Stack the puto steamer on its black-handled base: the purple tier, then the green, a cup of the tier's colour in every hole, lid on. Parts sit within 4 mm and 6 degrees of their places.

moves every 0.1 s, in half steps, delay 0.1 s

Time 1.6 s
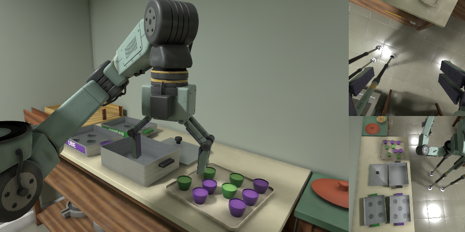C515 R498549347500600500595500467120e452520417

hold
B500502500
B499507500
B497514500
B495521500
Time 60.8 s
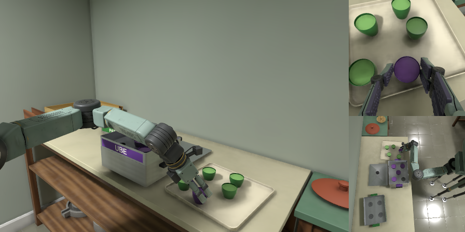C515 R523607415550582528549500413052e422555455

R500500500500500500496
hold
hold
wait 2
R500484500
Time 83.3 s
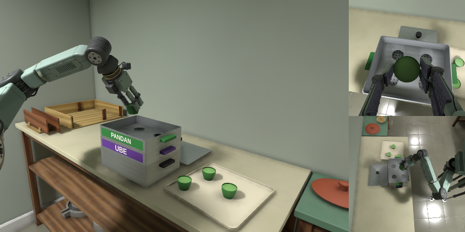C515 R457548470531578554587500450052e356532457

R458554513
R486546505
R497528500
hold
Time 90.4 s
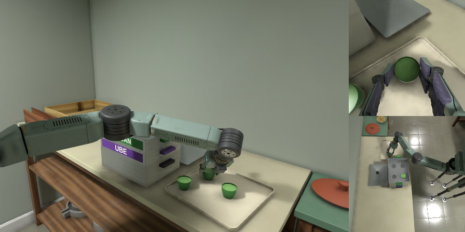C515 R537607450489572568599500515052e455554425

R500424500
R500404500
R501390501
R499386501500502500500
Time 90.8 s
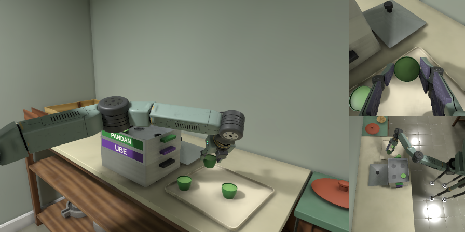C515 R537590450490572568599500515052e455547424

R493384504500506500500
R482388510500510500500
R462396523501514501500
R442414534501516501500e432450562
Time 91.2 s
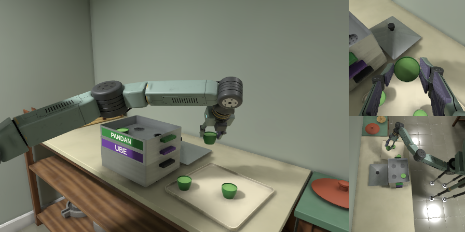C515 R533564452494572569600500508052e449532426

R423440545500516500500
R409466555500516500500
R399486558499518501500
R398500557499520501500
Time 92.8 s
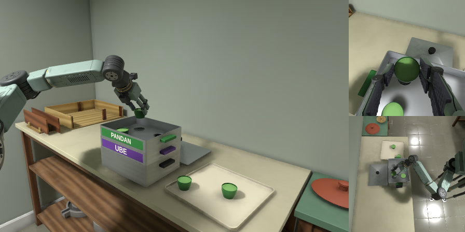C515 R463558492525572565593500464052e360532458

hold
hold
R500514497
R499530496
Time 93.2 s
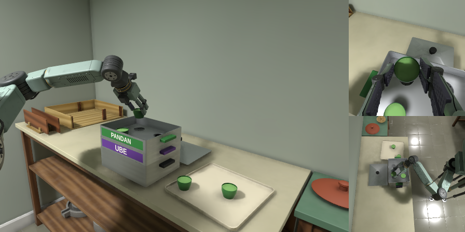C515 R462558492525572564593500464052e359533458

R500548497
R499558499501498501500
R500554500
R500542500500500500500
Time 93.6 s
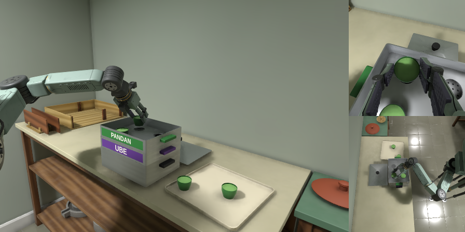C515 R462568492524572565594501465052e358536459

R500530500
R499526499500500500512
hold
R500504500
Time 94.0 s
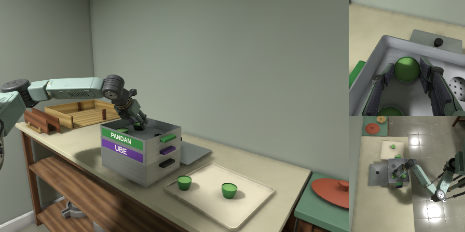C515 R462575492524572565594501465052e358540460

R500500500
R500500500
hold
hold
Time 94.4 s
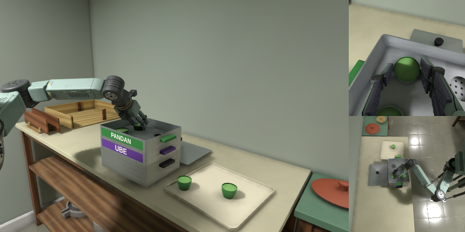C515 R462575492524572565594501465057e358540460

hold
hold
hold
R500482500
R501460499
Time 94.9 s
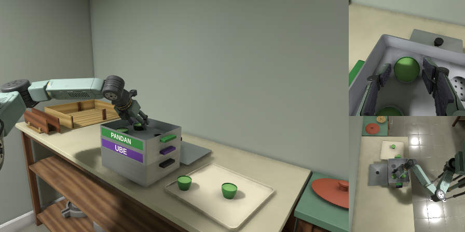C515 R462575491524572565594501465064e358540460

R506434495
R516420488
R538420471500502500500
R562440452
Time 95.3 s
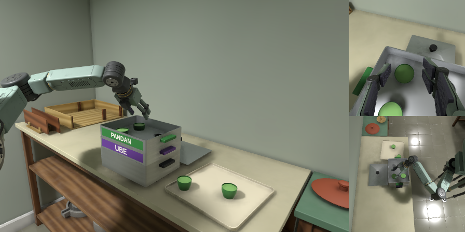C515 R464560490524572565593501464064e360534459

R577470439497502500500
R584492432497504500500
R584512432499504501500
R584520432499504501500
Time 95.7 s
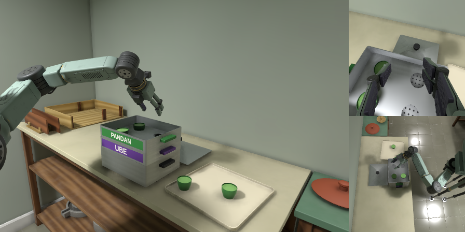C515 R480555477526573563593500462064e376527459

R583524434497506500500
R587526432497506500500
R586526434497506500500
R586524431497506503500
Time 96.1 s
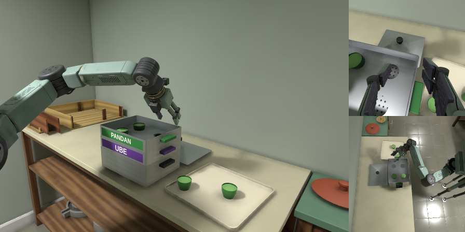C515 R498560463527574561591500459064e395526457

R584524432497506503500
R584524432497506500500
R586526431497506500500
R584524432497506500500
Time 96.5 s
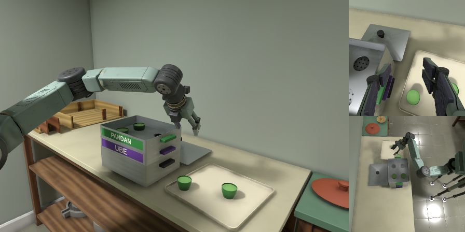C515 R516565449528576559590501456064e414527452

R583524434497506500500
R583526434497506500500
R583534434497506500500
R578540438497506500500
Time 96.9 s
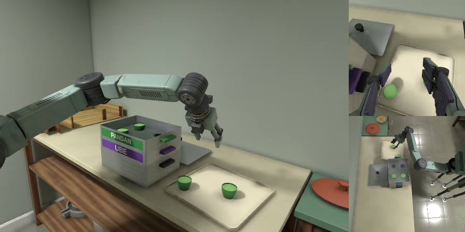C515 R535572433530577556588501452064e437531439

R571556444
R562572449499504501500
R544586466499504501500
R525590480499504499500
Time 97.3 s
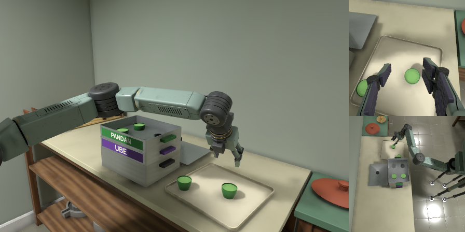C515 R547583423530579554587501450064e447537431

R510576493499504499500
R503554497
R500528500
hold
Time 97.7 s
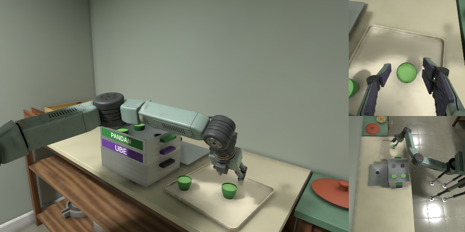C515 R550597422531579553586501449064e450545430

hold
hold
R500510500
R499522501
R499534501
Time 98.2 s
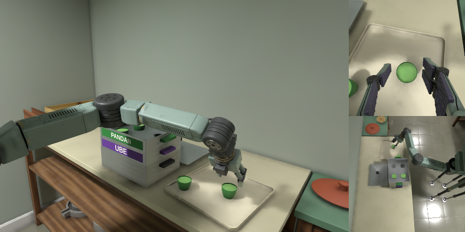C515 R549599422531579553586500449064e450546430

R500540500
R501536499
R500528500
R500514500
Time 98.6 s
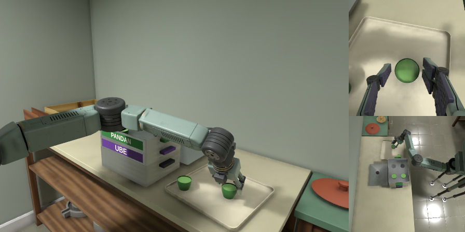C515 R549605422531579553586500449064e450549431

hold
hold
R500500500500500500486
hold
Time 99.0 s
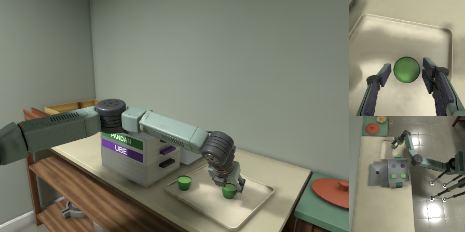C515 R549607422531579553586500449064e450550431

hold
hold
hold
R499500501500500500496
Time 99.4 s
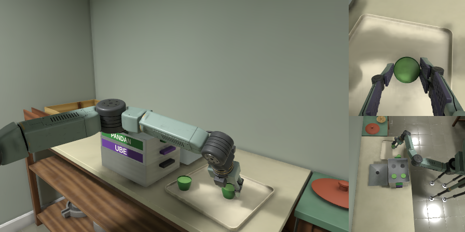C515 R549607422532579553586500449052e450550431

hold
R500500500
hold
hold
hold
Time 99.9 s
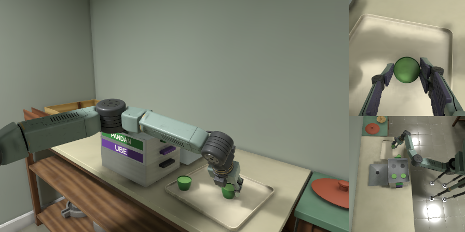C515 R549607422532579553586500449052e450550431

R500480500
R499458501
R488428505
R474410510
R454404520
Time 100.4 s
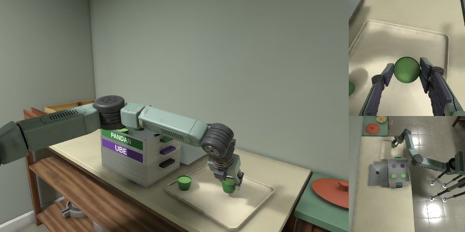C515 R548597422532579553586500448052e447543432

R436410528
R422422536
R415434537e428468551
R409442539e419470551
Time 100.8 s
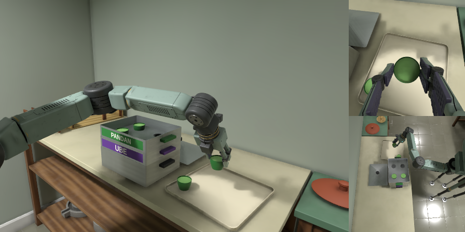C515 R536581427532578553586500448052e438536439

R404444543e414470548
R403446542
R403446542
R406446542
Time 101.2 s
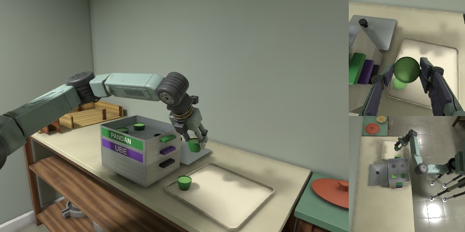C515 R515568436532578553585500448052e416528451

R404446543
R403446542
R404448540
R401452543
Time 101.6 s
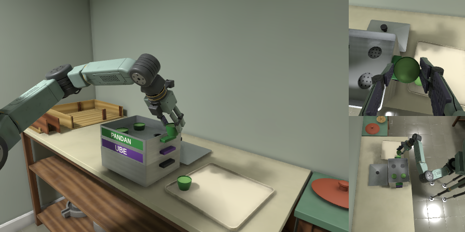C515 R497558444532578553586500448052e400525456

R400462544
R406490542e403524515
R419518535
R452540522
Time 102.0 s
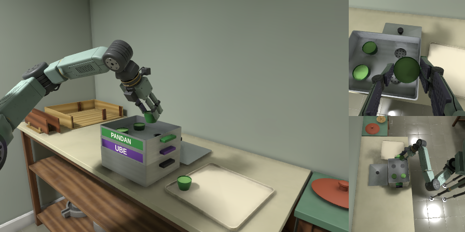C515 R477551452532578553586500448052e379526458

R480544510
R497530503
R500510500
hold
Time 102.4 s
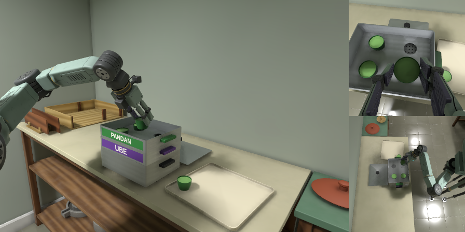C515 R471558455531579553586501449052e372531460

hold
R500514500
R501530501
R501548501
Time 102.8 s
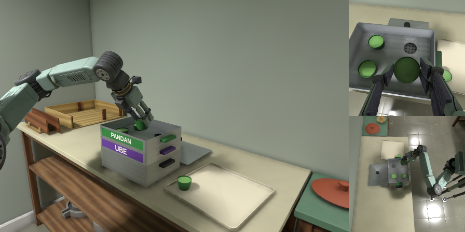C515 R471559455531579553586501449052e372532460

R500558500
R499554499
R500542500499500499500
R500532500
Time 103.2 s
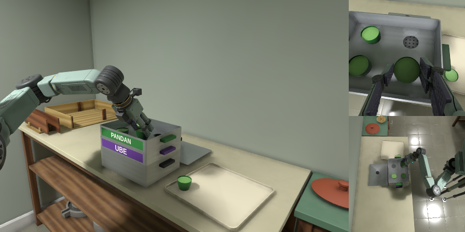C515 R471571455531579553586500449052e371537462

R500526500500500500512
R500514500
hold
hold
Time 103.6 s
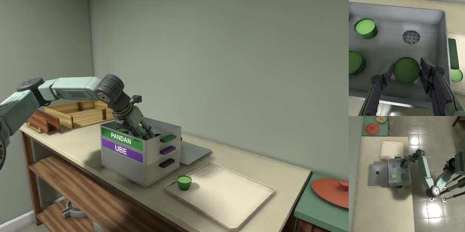C515 R471575455532579553586500449057e371539462

hold
hold
R500484500
R501462499
